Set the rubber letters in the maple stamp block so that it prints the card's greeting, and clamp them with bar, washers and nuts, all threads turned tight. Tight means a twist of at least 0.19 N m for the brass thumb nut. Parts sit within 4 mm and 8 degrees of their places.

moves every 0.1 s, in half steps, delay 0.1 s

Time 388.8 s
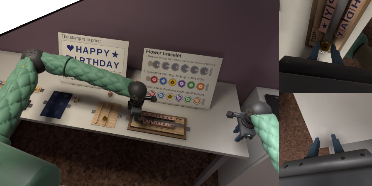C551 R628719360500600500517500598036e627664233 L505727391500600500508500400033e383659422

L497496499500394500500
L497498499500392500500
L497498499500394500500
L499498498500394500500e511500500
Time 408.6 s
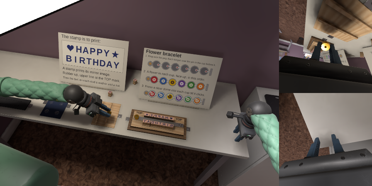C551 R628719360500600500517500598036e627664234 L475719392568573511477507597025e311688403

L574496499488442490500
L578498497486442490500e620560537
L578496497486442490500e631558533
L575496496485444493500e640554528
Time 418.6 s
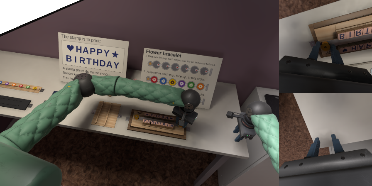C551 R628719360500600500517500598036e627664234 L563727380500600500406500533032e439682405

L497498497500388500500
L497496497500390500500e513530489
L497496499500390500500
L497498499500388500500
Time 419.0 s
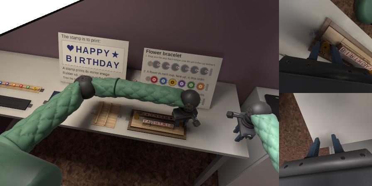C551 R628720360500600500517500598036e627664234 L563727380500600500408500461032e439687405

L499496498500400500467
L499498498500442500500
L497496499500480500500
hold
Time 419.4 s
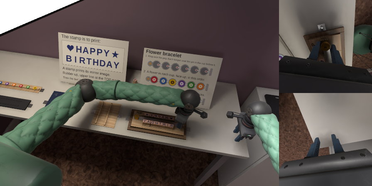C551 R628719360500600500517500598036e627664234 L563727380500600500444500417025e440689404

L497496499
hold
hold
L497496499500548500500
L497496499500594500500
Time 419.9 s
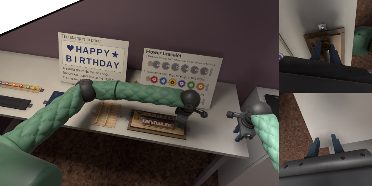C551 R628719360500600500517500598036e627664234 L563727380500600500434500425024e440688404

L497498499500610500500
L497498499500612500500
L497498499500612500500e509490497
L497498499500612500500
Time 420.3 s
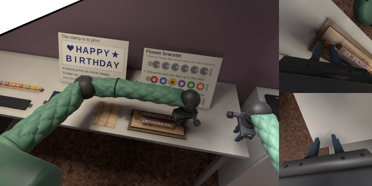C551 R628719360500600500517500598036e627664234 L563727380500600500400500498024e439683405

L497498499500612500500
L497498499502612499500
L497498499502612499500
L497498499500612500500
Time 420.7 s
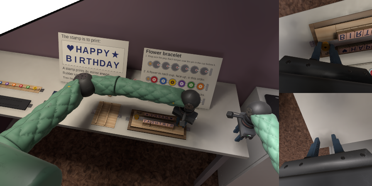C551 R628719360500600500517500598036e627664234 L563727380500600500433500574024e439679406

L497498499500610500500
L497498499500612500500
L497498499500612500500e511500494
L497498499499614498500
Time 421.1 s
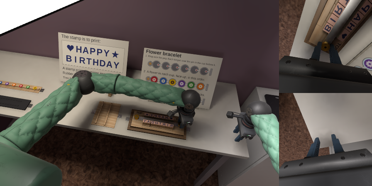C551 R628719360500600500517500598036e627664234 L563727380500600500520500598024e439676406

L497498499499612498500
L497498499500612500500
L497498499500612500500
L499498498500610500500
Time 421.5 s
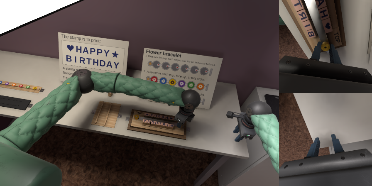C551 R628720360500600500517500598036e627664234 L563727380500600500580500559024e439674406

L497498499500608500500
L497498499500608500500
L497498499500608500500
L497498499499604498500
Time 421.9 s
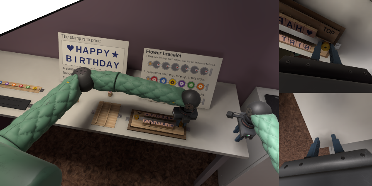C551 R628720360500600500517500598036e627664234 L563727380500600500598500483024e439671407

L497498499499606498500
L497498499499608498500e511508494
L497498499502606499500
L497498497501606497500
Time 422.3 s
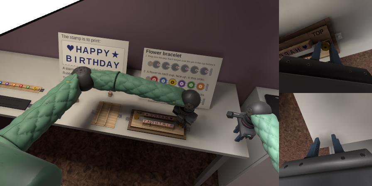C551 R628719360500600500517500598036e627663234 L563727380500600500547500412024e439670407

L497498497500606500500
L497498499500592500510
L497498499500554500508
hold
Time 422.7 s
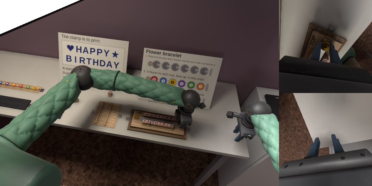C551 R628720360500600500517500598036e627664234 L563727380500600500496500400034e439669407

hold
L499494498500486500500
L499494498500444500500
L497496499500406500500e511518494
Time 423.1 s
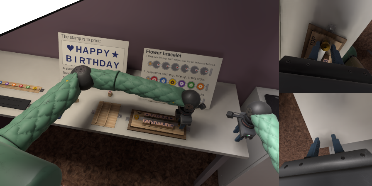C551 R628719360500600500517500598036e627664234 L563727380500600500523500403032e439669407

Re502502512 L497496499500390500500
L497496499500388500500
L497494499500390500500
L495500498500388500500e511522494
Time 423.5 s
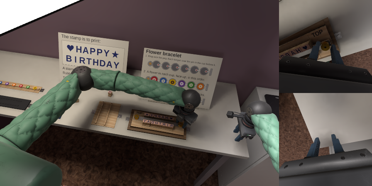C551 R628719360500600500517500598036e627664234 L563727380500600500587500451032e439670407

Re502500512 L497496499500388500500
L499498498500388500500
L499494498500388500500e512516491
L497500497500388500500
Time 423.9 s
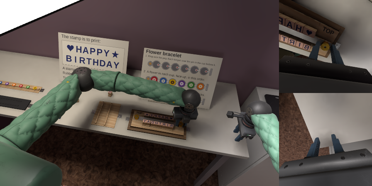C551 R628720360500600500517500598036e627663234 L563727380500600500597500522032e439673406

L497496499500388500500
L497498499500386500500
L497496499500390500500
L497496499500388500500
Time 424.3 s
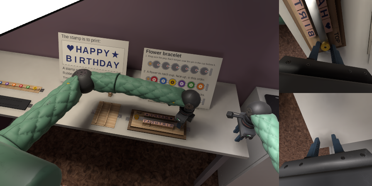C551 R628720360500600500517500598036e627663234 L563727380500600500538500592032e439675406

L497496499500390500500e508524493
L497498499500390500500
L497498499500390500500
L497496499502390499500
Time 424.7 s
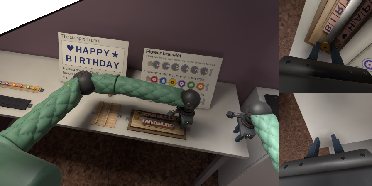C551 R628719360500600500517500598036e627664234 L563727380500600499468501595032e439678406

L497496497500388500500
L499496496500388500500
L499496498500388500500e513526489
L497496499500388500500
